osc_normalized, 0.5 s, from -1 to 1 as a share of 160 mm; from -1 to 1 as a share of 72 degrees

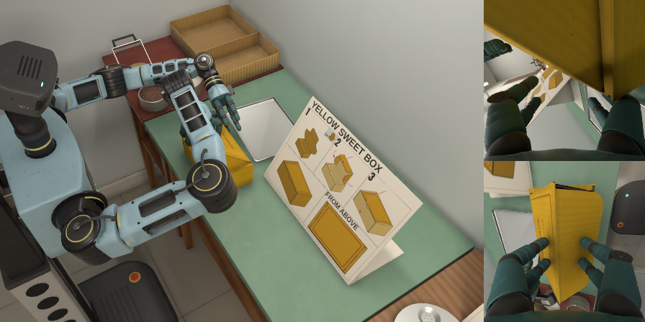R 458 -5 164, 27 -1 -96, -96 4 -27, 44, tips 19 -30 131, 19 30 131, -19 30 131, -19 -30 131. L 577 49 109, -8 -92 -39, 26 36 -90, 76, tips 19 47 131, 19 -45 131, -19 -45 131, -19 46 131. Base. Camera 96 -804 1065, 34 56 -76, 85 -52 0

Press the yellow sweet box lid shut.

[0.021, -0.001, -0.095, -0.010, -0.172, -0.001, 0.22, 0.000, 0.000, 0.000, 0.000, 0.000, 0.000, 0.000, 0.000, 0.000, 0.000, 0.000, 0.000, 0.000, 0.000, 0.000, 0.000, 0.000, 0.000, -0.35, 0.000, 0.000, 0.000, 0.000, 0.000, 0.000, 0.000, 0.000, 0.000, 0.000, 0.000, 0.000, 0.000, 0.000, 0.000]
